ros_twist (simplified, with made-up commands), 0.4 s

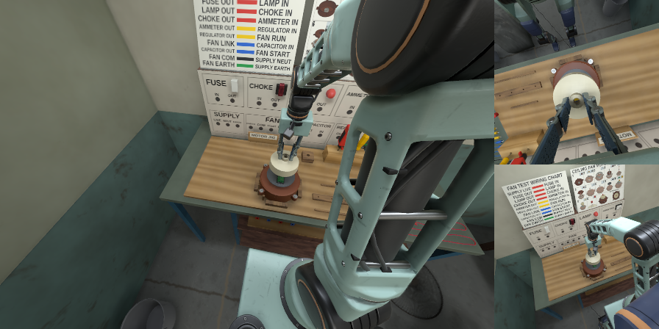R 446 82 246, 0 0 -100, -1 100 0, 30. Base. Camera -6 149 721, 61 12 -78, 19 -98 0

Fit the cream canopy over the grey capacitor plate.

twist: {linear: {x: -0.004, y: 0.001, z: -0.070}, angular: {x: 0.00, y: 0.00, z: 0.00}}
gripper: {position: 0.027}
cmd_vel: {linear: {x: 0.000, y: 0.000}, angular: {z: 0.000}}
